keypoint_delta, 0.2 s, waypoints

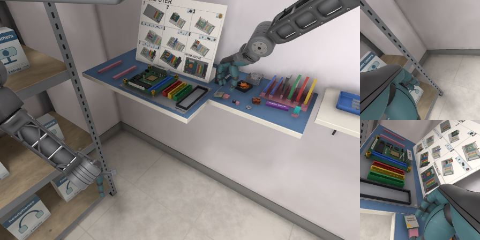R 172 412 694, 0 100 0, -46 0 89, 36, tips 15 21 124, 23 72 125, 6 72 125, -10 40 66. L -307 732 498, 0 100 -1, 34 -1 -94, 96, tips 15 12 123, 21 -106 124, 4 -106 125, -13 -107 122. Camera 1364, 0 64 77, 100 0 0

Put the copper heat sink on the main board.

R551503496486500499513500500t500500500i500500500m500500500r500500500 L500500500
